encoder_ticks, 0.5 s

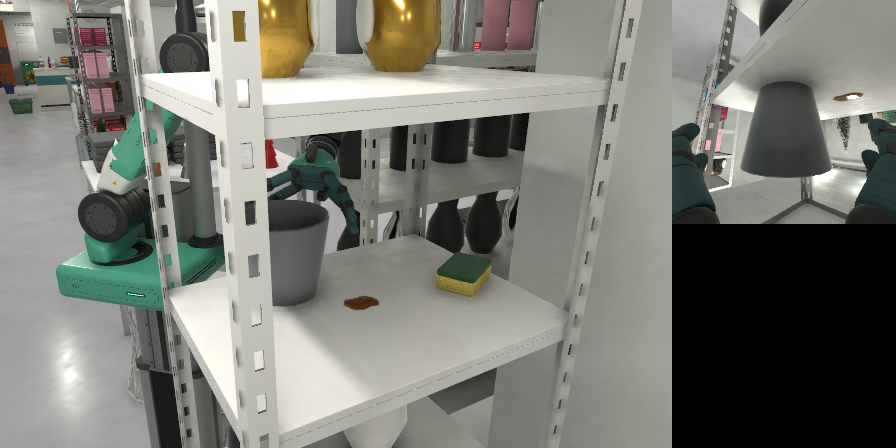R joints -98 28 92 -57 80 27, 204 488 91, 84 0 -55, -1 100 -3, 126, tips 18 -94 133, 18 94 134, -18 94 134, -18 -94 134. Torso joints 968. Camera 999 774 396, -90 -25 -35, -26 96 0
938,2363,3094,1396,2960,2360,126,18,-94,133,18,94,134,-18,94,134,-18,-94,134,968

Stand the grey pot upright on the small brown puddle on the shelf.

1019,2370,3113,1305,2913,2378,126,18,-94,133,18,94,134,-18,94,134,-18,-94,134,968
